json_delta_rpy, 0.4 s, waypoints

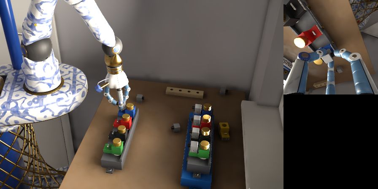R 355 -90 921, 6 -2 -100, -15 99 -3, 24, tips 0 -21 146, 15 9 145, -18 11 146. Base. Camera 301 -1218 1758, 10 81 -58, 99 -13 0

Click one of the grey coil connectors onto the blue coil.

{"arm": {"position": {"x": 0.0, "y": 0.1, "z": -5.6}, "rotation": {"roll": 0.0, "pitch": 0.0, "yaw": 0.5}, "grip": 0.06, "thumb": {"thumb_x": 0.0, "thumb_y": 12.7, "thumb_z": -5.6}, "index": {"index_x": -10.2, "index_y": -5.2, "index_z": -5.1}, "middle": {"middle_x": 14.9, "middle_y": -11.4, "middle_z": -8.6}}, "base": {"forward": -0.1, "left": 0.1, "turn_left": 0.0}}
